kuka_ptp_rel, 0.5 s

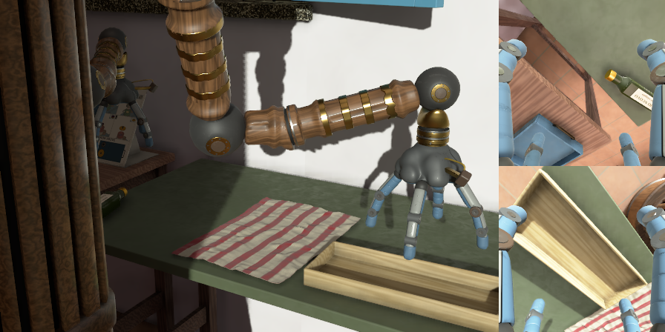R joints -30 27 89 107 -29 -106 -157, 464 -539 165, 0 0 -100, 0 100 0, 195, tips 0 -110 179, 109 0 179, 0 109 179, -109 0 179. L joints -8 32 39 78 -20 -103 58, 705 437 174, 0 0 -100, 0 -100 0, 195, tips 0 110 179, 110 0 179, 0 -110 179, -110 0 179. Torso joints 590. Base. Camera -720 -799 675, 83 46 -31, 48 -88 -1

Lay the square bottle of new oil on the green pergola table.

R: PTP_REL {A1 0.22, A2 0.16, A3 -0.31, A4 0.37, A5 -0.24, A6 -0.44, A7 -0.19}
L: PTP_REL {A1 0.14, A2 0.05, A3 -0.30, A4 0.29, A5 0.07, A6 -0.41, A7 0.04}
SET_torso({t1 -44.8})
